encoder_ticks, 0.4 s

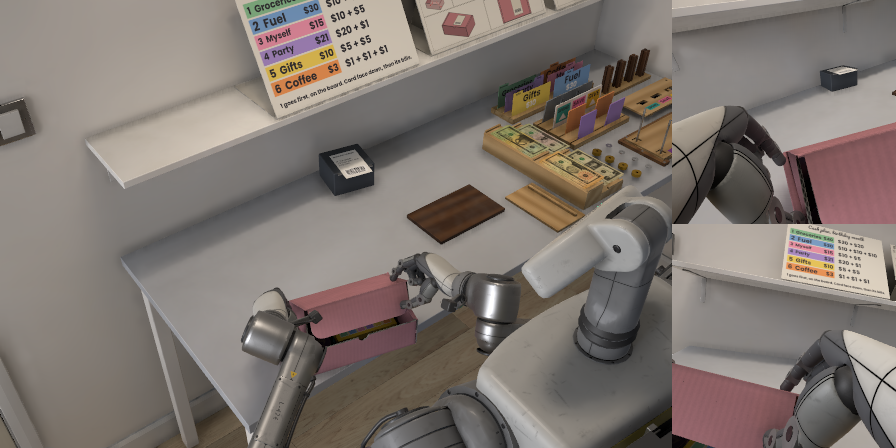R joints 18 34 -52 128 -23 -69 91, 560 -84 146, 49 40 -77, 87 -23 44, 26, tips 14 22 134, 16 81 136, 7 47 79, -11 44 70. L joints 24 36 -36 114 25 -54 56, 644 120 99, 15 -45 -88, -97 11 -22, 35, tips 13 -17 133, 16 -87 135, 7 -47 80, -11 -43 71. Torso joints 704. Base. Camera -291 568 1198, 67 -40 -63, -53 -85 -3
2253,2436,1451,3508,1788,1266,3089,26,14,22,134,16,81,136,7,47,79,-11,44,70,2323,2462,1635,3344,2327,1428,2685,35,13,-17,133,16,-87,135,7,-47,80,-11,-43,71,704,0,0,2048

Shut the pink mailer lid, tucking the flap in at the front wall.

2192,2406,1415,3395,1477,1364,3164,25,13,23,134,16,80,136,7,47,79,-11,44,70,2310,2453,1631,3328,2306,1452,2676,44,11,-7,134,16,-87,135,7,-47,80,-11,-43,72,702,0,0,2048
